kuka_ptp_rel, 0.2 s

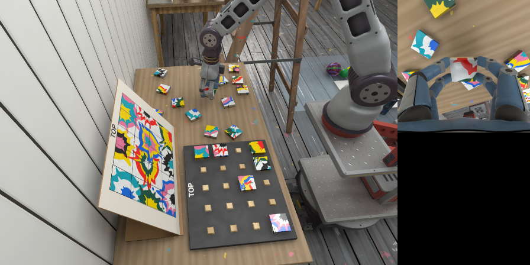R joints 22 32 108 0 39 92, 786 -201 74, 1 -1 -100, -40 -92 0, 45, tips 19 -31 146, 18 30 146, -18 30 146, -18 -31 147. Torso joints 386. Camera 896 555 746, -5 -62 -78, -100 9 -1

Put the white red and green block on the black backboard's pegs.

PTP_REL {A1 -5.17, A2 -3.04, A3 5.72, A4 0.36, A5 -2.57, A6 0.33}
GRIP(30.2)
